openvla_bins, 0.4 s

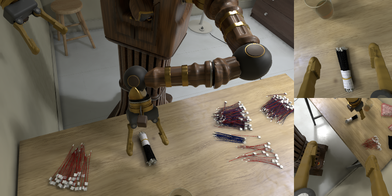R -293 -177 603, 63 70 33, -48 68 -55, 100. L 2 146 612, 15 95 27, -94 22 -25, 100. Camera 639, 5 -64 -77

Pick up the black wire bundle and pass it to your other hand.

128 128 128 128 128 128 255 121 114 169 126 129 130 153
